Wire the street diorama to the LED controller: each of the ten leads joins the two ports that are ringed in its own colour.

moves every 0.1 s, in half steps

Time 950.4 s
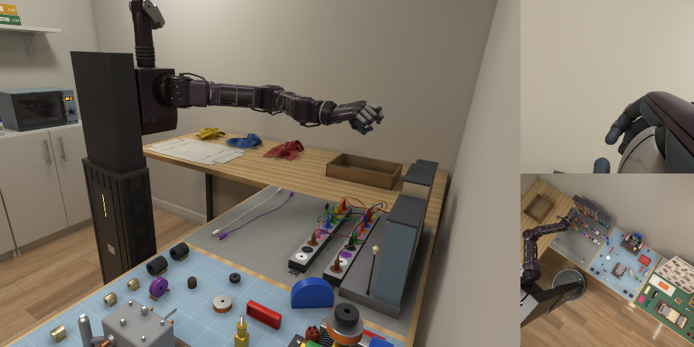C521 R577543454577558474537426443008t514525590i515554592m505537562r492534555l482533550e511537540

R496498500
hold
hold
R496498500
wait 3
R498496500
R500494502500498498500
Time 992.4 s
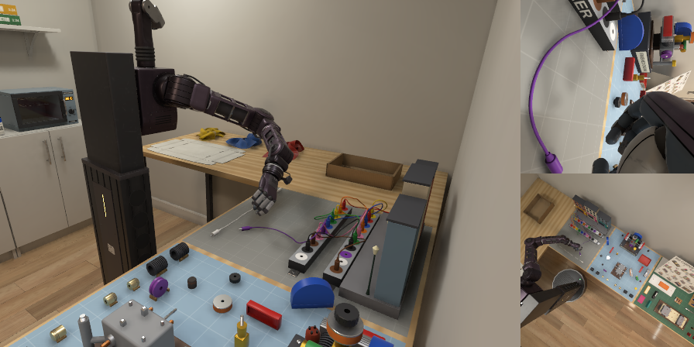C521 R498611460435574483525499403009t515524591i514555592m505537562r491534555l482533550e501560553

R468548509500510506500
R482534505
R492516504
R496504502
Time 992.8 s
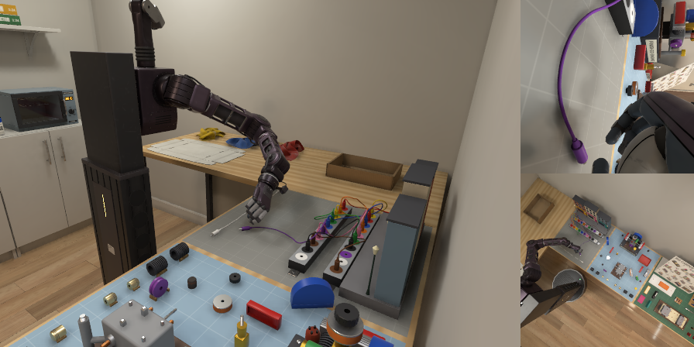C521 R495617462433573485522500402009t515524591i514555592m505537562r491534555l482533550e499566553

hold
hold
R498506500500498498500
R494514500500494498500
R492522498500490500500
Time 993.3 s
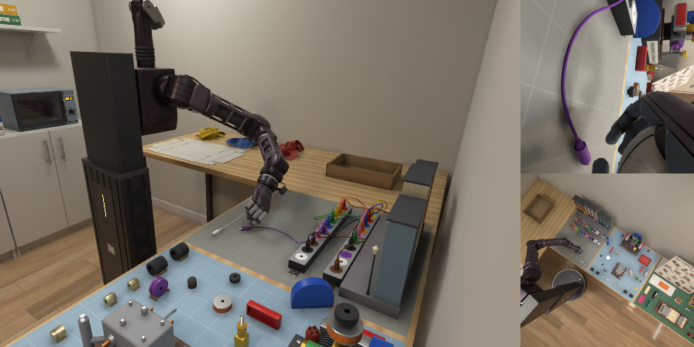C521 R495618461434573484523500403009t515524591i514555592m505537562r491534555l482533550e498567553

R490528496500488500500e494512500
R492530498500492500500e494512498
R496524500500496500500
R498516500
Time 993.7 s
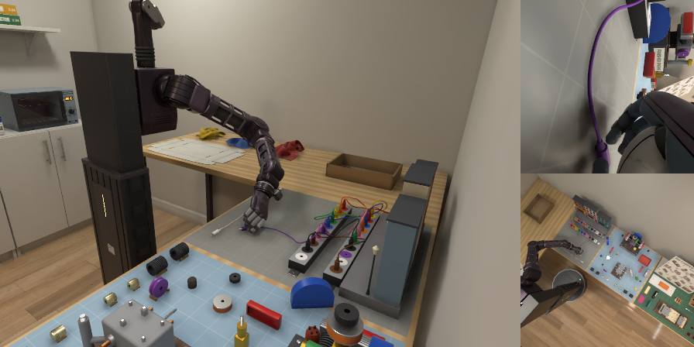C521 R493624461435573480530500405009t515524591i514555592m505537562r491534555l482533550e497569553

R498510500
hold
Rt501500500i500499500
hold
hold
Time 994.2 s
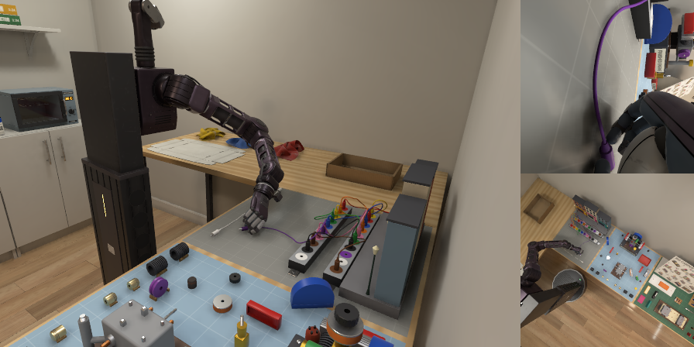C521 R493625461435573479530500405009t514524590i515554591m505537562r491534555l482533550e496570552

Rt501504501i501496501
hold
Rt501504500
R498506504i501495500
